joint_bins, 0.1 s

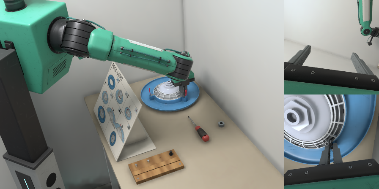R joints 48 47 -75 72 68 -65 156, 595 -407 49, 0 0 -100, 76 -65 0, 9. L joints -13 6 -31 129 69 -23 28, 412 -59 407, 57 -78 27, 14 -23 -96, 110. Torso joints 898. Base. Camera -864 -1083 1202, 69 44 -58, 47 -88 -10

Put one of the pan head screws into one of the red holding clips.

129 129 126 129 129 129 92 51 128 128 128 128 128 128 128 255 128 128 128 128
